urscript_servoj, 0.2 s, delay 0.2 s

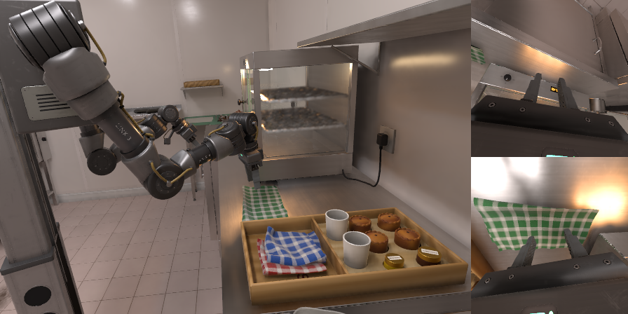R joints 22 -8 -6 90 -21 -105 38, 556 -132 77, 15 3 -99, 17 98 5, 57. L joints 1 -6 1 121 3 -86 -13, 506 234 121, 59 -7 -81, 12 99 0, 33. Torso joints 944. Base. Camera 112 -927 456, 41 86 -30, 89 -45 -7
servoj([0.3822, -0.1465, -0.1007, 1.5641, -0.3596, -1.8259, 0.6610]) # right
rq_move(124) # right
servoj([0.0132, -0.1024, 0.0205, 2.1203, 0.0573, -1.5068, -0.2273]) # left
rq_move(179) # left
set_torso([0.944])
set_base([0.000, 0.000, 0.0000])

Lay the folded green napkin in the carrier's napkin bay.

servoj([0.3795, -0.1464, -0.0969, 1.5701, -0.3600, -1.8285, 0.6572]) # right
servoj([0.0146, -0.0942, 0.0098, 2.1183, 0.0580, -1.5065, -0.2143]) # left
set_base([0.000, 0.000, -0.1939])
